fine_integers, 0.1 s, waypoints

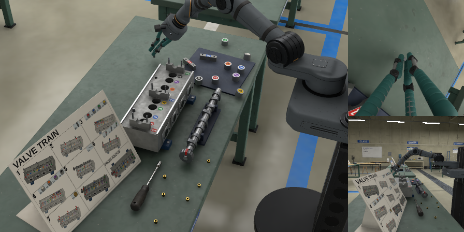R 810 -217 53, 57 4 -82, 82 8 57, 12. Base. Camera 61 1521 1320, 26 -70 -66, -94 -35 1
80985,-21731,5254,17890,19691,5982,1163,0,0,0

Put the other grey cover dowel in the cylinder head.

77343,-17764,5254,15634,22322,6780,727,1,36,4
